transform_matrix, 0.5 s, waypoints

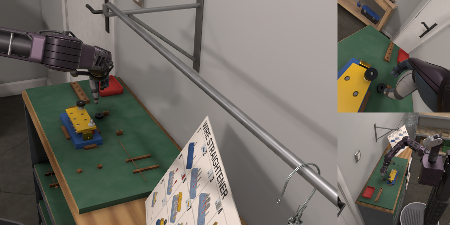R 471 -116 100, 0 -1 -100, 32 95 -1, 36, tips 13 15 104, 20 64 106, 5 64 105, -9 35 53, -18 33 47. Base. Camera -47 -1505 841, 44 76 -47, 87 -48 3
matrix: -0.946 0.324 0.002 0.471 0.324 0.946 -0.012 -0.116 -0.005 -0.011 -1.000 0.100; gripper: 0.036; thumb: 0.013 0.015 0.104; index: 0.020 0.064 0.106; middle: 0.005 0.064 0.105; ring: -0.009 0.035 0.053; little: -0.018 0.033 0.047
base: 0.000 0.000 0.000

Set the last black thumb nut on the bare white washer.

matrix: -0.996 0.088 0.001 0.489 0.088 0.996 -0.004 -0.116 -0.002 -0.004 -1.000 0.068; gripper: 0.037; ring: -0.009 0.034 0.056; little: -0.017 0.033 0.049
